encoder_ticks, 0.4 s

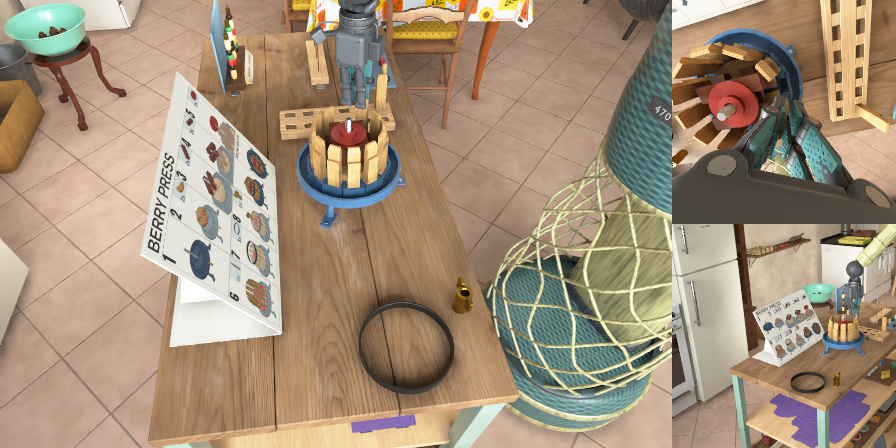R joints 149 36 14 119 -55 -48 80, 629 -312 188, 0 1 -100, -67 -74 -1, 8. Torso joints 647. Base. Camera 908 414 726, -19 -61 -77, -95 32 -1
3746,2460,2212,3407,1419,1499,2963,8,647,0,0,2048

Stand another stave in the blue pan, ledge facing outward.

3736,2455,2208,3407,1414,1512,2966,0,647,0,0,2048
